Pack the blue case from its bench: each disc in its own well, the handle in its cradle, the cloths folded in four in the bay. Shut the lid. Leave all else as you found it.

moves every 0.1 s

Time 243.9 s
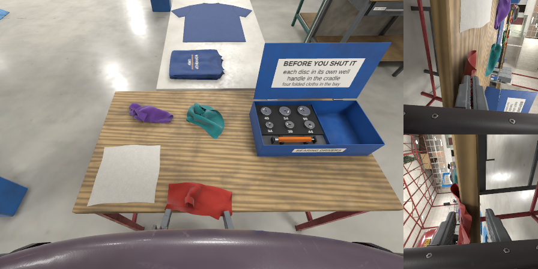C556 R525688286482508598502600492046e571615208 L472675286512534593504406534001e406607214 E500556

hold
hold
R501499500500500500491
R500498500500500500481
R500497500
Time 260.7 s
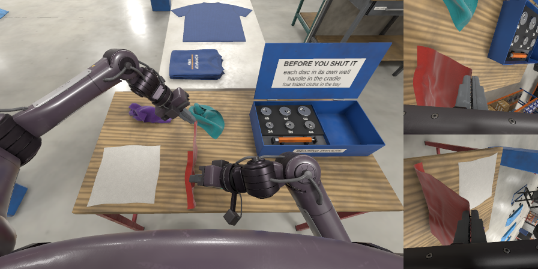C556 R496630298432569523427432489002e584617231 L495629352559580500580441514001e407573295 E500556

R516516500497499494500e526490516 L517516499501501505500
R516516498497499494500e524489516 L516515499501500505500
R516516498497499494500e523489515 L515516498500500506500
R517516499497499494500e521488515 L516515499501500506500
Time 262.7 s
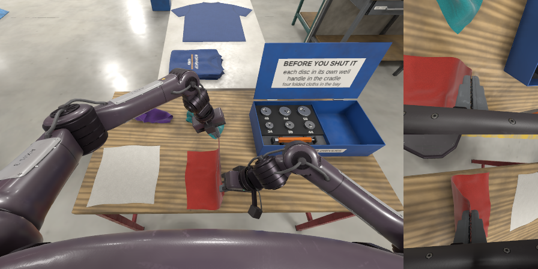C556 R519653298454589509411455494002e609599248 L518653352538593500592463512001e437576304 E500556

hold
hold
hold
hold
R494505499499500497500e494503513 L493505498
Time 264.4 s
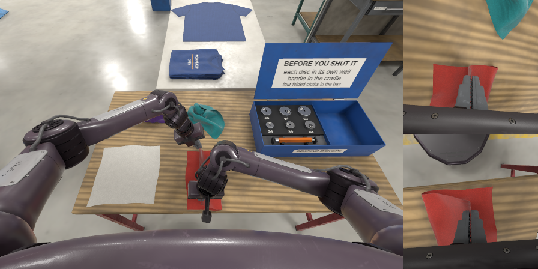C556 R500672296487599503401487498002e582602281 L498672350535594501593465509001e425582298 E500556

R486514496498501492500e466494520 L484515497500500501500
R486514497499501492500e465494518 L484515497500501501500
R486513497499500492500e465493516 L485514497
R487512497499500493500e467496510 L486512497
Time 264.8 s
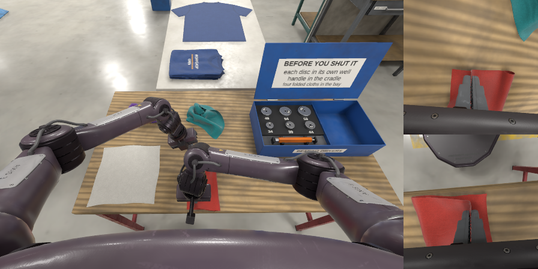C556 R494679295500600501400500499002e567599288 L491679349535594500593465508001e423584296 E500556

R489510498499501494500 L488510497
R494505498 L494506497
R499501498
hold
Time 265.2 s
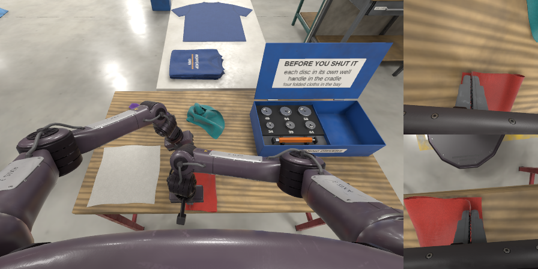C556 R491682294505600500400505499002e560599289 L489682348535594500593465508001e422585295 E500556

L501500499
hold
hold
hold
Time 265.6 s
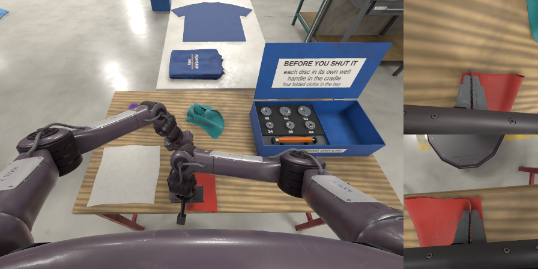C556 R491682294505600500400505499002e559599289 L488682348535594500593465508001e422585295 E500556

R502500499
hold
hold
hold
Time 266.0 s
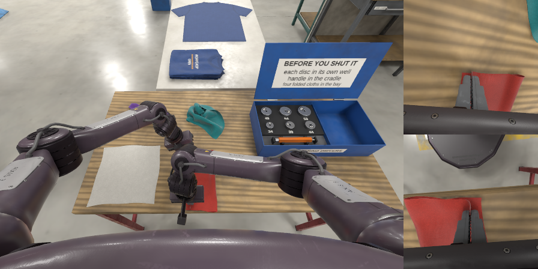C556 R491682294505600500400505499002e560599289 L488682348535594500593465508001e422585295 E500556

R500499499500500500524 L500499499500500501525
hold
hold
hold
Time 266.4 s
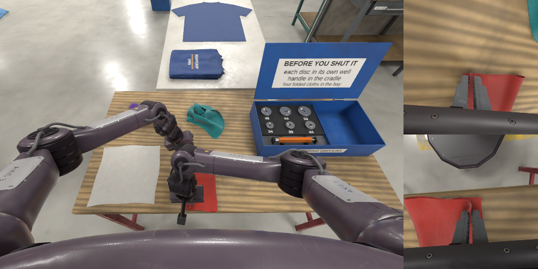C556 R491682294505600500400505499012e560599289 L488682348534594500594466508015e422585296 E500556

hold
hold
hold
R500498499 L500498498
R499497499e497494505 L499497499
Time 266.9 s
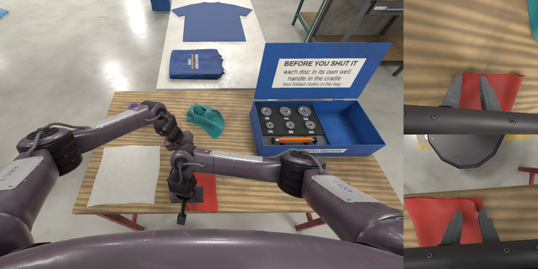C556 R491682294505600500400505499026e559599289 L488682348534594500594466508026e422585296 E500556

R497497499e495492508 L497497499
R496496499e494492507 L496496499
R495495499e493493506 L495495499
R494493499e492492506 L494493499
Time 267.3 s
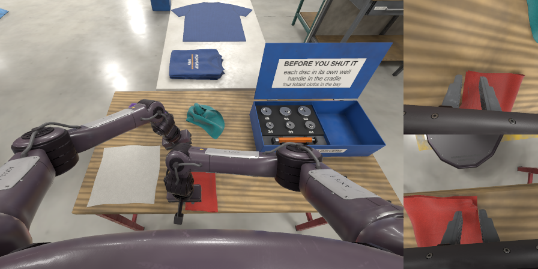C556 R489680294505600500400505499026e557596292 L486680348534594500594466508026e420584295 E500556

R496491498e493490509 L495490498
R497487499e494486511 L496487498
R498485499e495485511 L498485498
R500486500e499491506 L500485499
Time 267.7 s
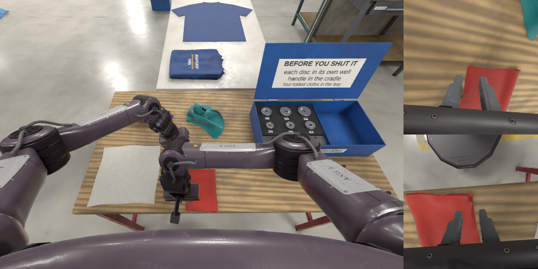C556 R487674294505600500400505499026e555590296 L484675348534594500594466508026e417582295 E500556

R501492500 L501490499
hold
R501499499 L501499499
hold
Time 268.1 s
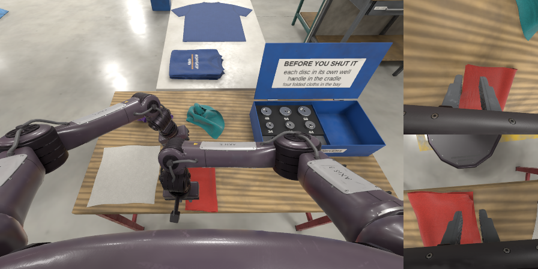C556 R487673294505600500400505499026e555590297 L484673348534594500594466508026e416581295 E500556

hold
hold
L502499498
hold
L502499498
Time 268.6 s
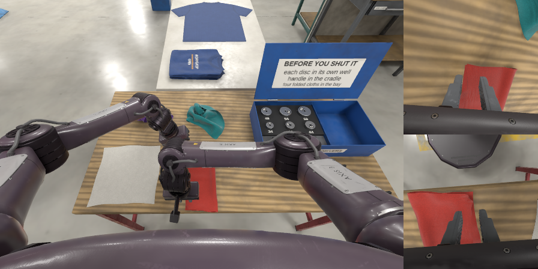C556 R487673294505600500400505499026e555590297 L485673348534594500594466508026e416581295 E500556

hold
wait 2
R505500499500500500540 L498498497500498500518
R511501498500500501540 L494496495500495501500
R516504498500500502540e519497503 L489495492500491502500
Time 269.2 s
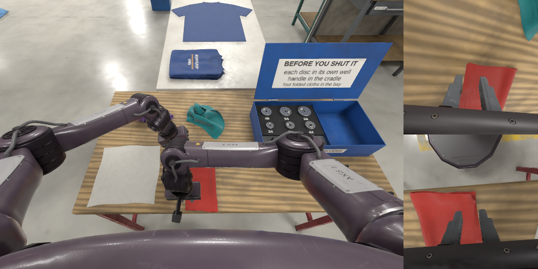C556 R489674294505600500400505499026e557590296 L483672347534594501593466512026e414581294 E500556

R520506499500500502540e522492505 L485493490499488502500
R523506500500500502540e525494502 L482492489498486502500
R523507500500500502528e527498498 L482492488498485503500
R518507500500500502500 L483493486498485503500
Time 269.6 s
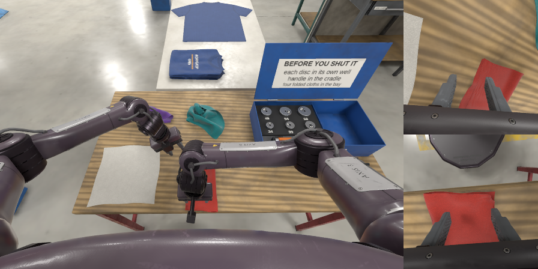C556 R498677295502600500400502499069e568588297 L475669343529595506590470532044e405581288 E500556

R512506500 L484493485499485503500
R508506499500500501500 L486495483499486501500
R504506499 L488495482500486498500
R502505499 L490496480502486496500
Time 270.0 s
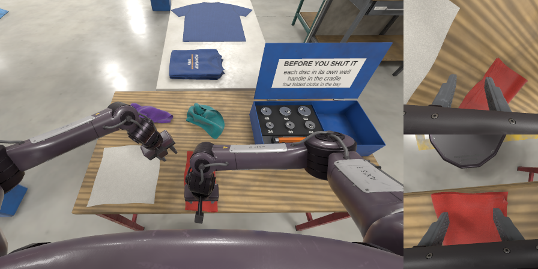C556 R502680295500600500400500499070e572589296 L469667336527596511581472552044e396580281 E500556

R501505499e501506496 L493497478503487493500
R501506499 L495498476504488492500
R501506499 L497498474504487492500
R501505499 L498498475504487492500
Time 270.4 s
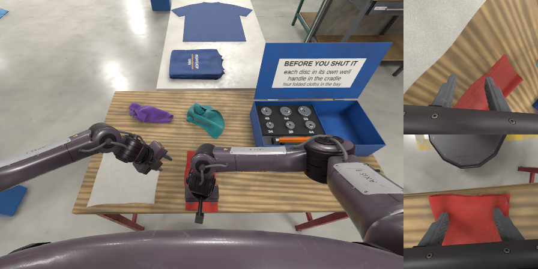C556 R502682295500600500400500499070e573591295 L466666326534592522565460565044e386579267 E500556

R501505499 L498499475504488492500
R501504496500499500500 L497499475504488492500
R501502493500498500500 L497498474503487492500
R502501491500498500500 L497498474504487492500
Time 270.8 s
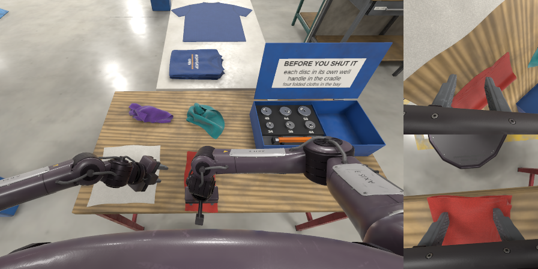C556 R502684294500600500400500498070e573592294 L464666315539586534546450573044e379574254 E500556

R502501490500498500500 L497498474504487492500
R502501490500498500500 L497498476504488492500
R502501490500498500500 L497498479504489493500
R501501491500498500500 L498499483503491495500
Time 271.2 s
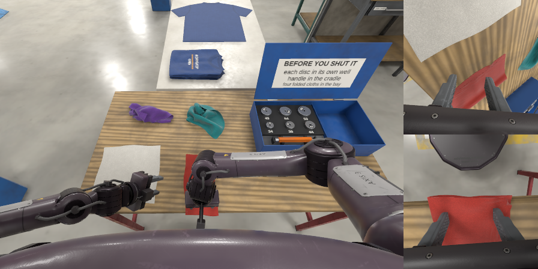C556 R502684291500600500400500495070e573592294 L463665305541579546526442577044e375569245 E500556

R501501491500498500500 L499499488502494497500
L500499494501497498500
hold
hold
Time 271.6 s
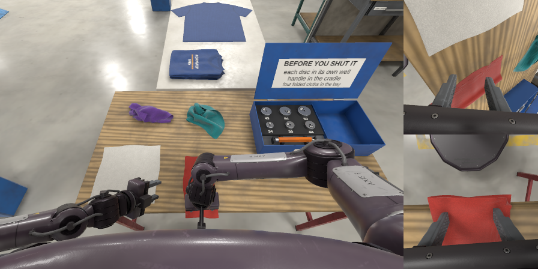C556 R502684289500600500400500493070e573593294 L462665302541577550519440577044e375569243 E500556

hold
R502494497500500500490 L501500498501500500500
R503488496500499500490 L502500496
R503487497502498500474 L503500495502499500500
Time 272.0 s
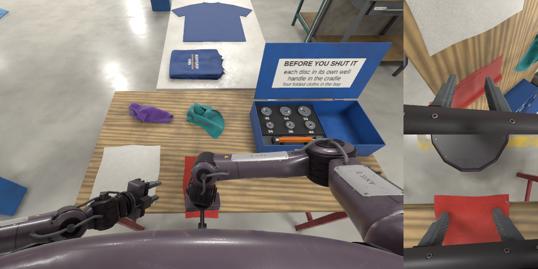C556 R502681288500600501400500492062e574592294 L462665302541576551519439577044e375569243 E500556

R504490496505497501500 L503500494503498500500
R504493496508495503500 L503501493504498500500
R503495497509493504500 L504501492504498500500
R504497498509493504500 L505501492504498499500
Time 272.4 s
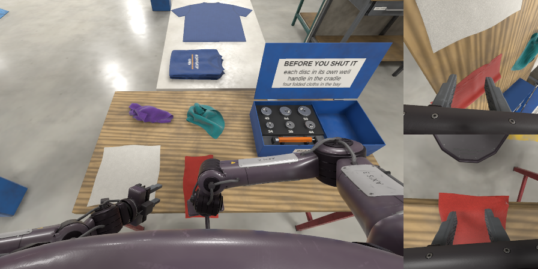C556 R504678287495599512401497484044e578591294 L464666299540573556516435574044e375571242 E500556

R504498498510493504500e518502491 L505502491505498499500
R504498497510493503500e518502491 L505502489506497500500
R505497497510493503500 L505502488506497500500
R505497497510493504500 L505502488506497499500
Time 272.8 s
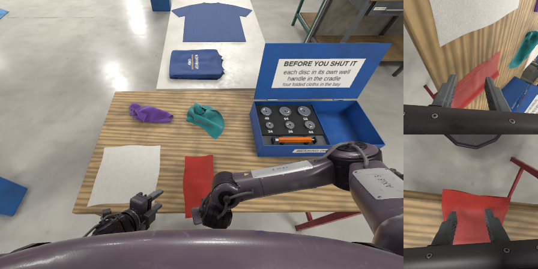C556 R505677286488596526404495473044e585590291 L465667295538567563513428569044e377577240 E500556

R504497497510493504500 L505502489506497499500
R503497497510493504500 L505503489506497500500
R503497496510493504500 L506502489506496500500e508517497
R503496496510493504500 L505502488506496499500
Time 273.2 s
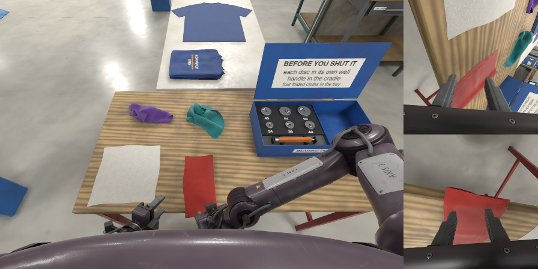C556 R506676285479590539408495461044e587582296 L467668290535561571509422563044e380583238 E500556

R504496497509493504500 L505502489506497499500
R503498498507494503500e481481516 L504502490505498500500
R502498498506496503500e497498502 L503501493504498500500
R499498495504497503500e517517486 L503501494
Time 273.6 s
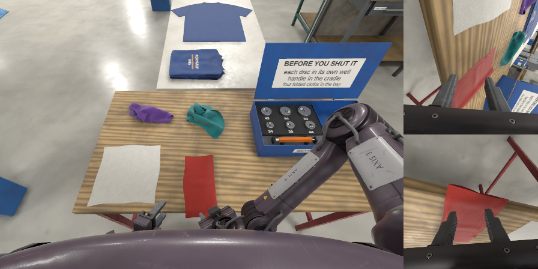C556 R507675284472584546412496453044e581574302 L469669286533556576506418557044e384589235 E500556

R501498496504497503500e532529472 L504500494502499500500
R506498499507496503500e529531468 L504501492504498499500
R507497499510494503500e518527472 L505502489506497499500
R504496498511493503500e511523476 L505502489506497500500
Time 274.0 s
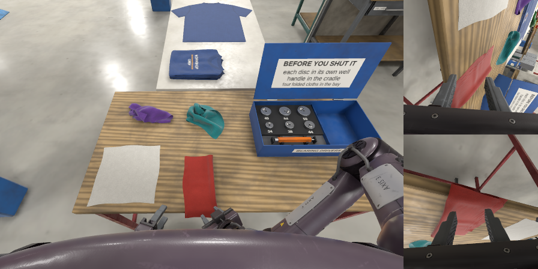C556 R509674283465578551416498446044e591587290 L470670283531551580503415552044e386593233 E500556

R503496498511493504500e509519479 L505502489506497500500
R503497497511493504500e509515481 L505503491506497499500
R503497496511493504500e508512482 L505503492505497499500
R503497497511493504500e509509483 L506503493505497499500
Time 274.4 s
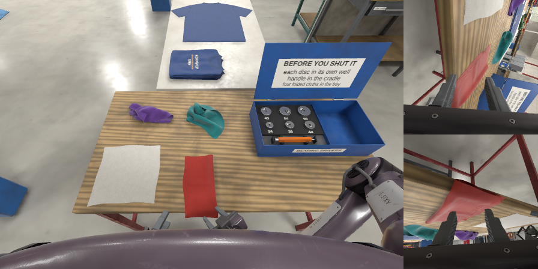C556 R510673282455567559422502437044e596593282 L472671279528543586501411545044e392599229 E500556

R503497496510493504500e510507483 L507504493505498500500e514511489
R503499496510494502500e509508482 L507505494505499500500e513510487
R502500496510494499500e507509482 L508506495504499500500e513509488
R502502497510495495500e504510482 L509507496504500500500e514509490
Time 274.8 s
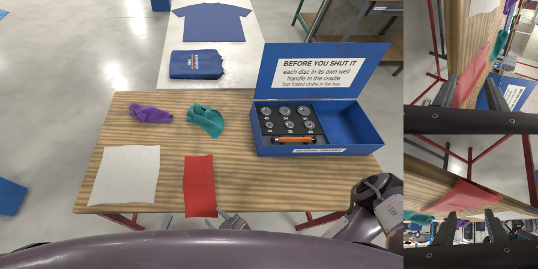C556 R511672281449558563428512431044e600596275 L475674278527537589499408539044e398604224 E500556

R503503497511497491500e500513480 L510507498504500500500e514509491
R503505498511498489500e498515479 L510508499504500500500e515509491
R503505498511498488500e496515479 L510508499503500500500e515508491
R503505497512497488500e495514479 L510507499503500500500e515507492
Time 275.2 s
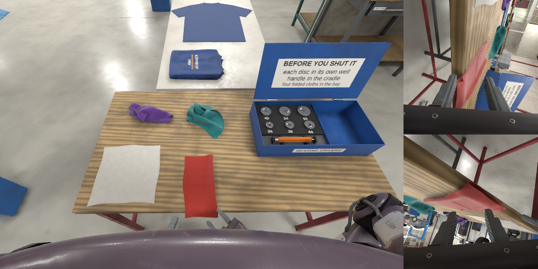C556 R512675281456555571435536432044e599603266 L480677277527532591499406533044e405608220 E500556

R502506497511497488500e494514479 L509507499504500500500e515507492
R502507498511498488500e494513478 L509508500504500500500e516507492
R502506498511498489500e493512478 L510508500503500500500e516507492
R501505498511497489500e493511479 L510508500503500500500e517507493
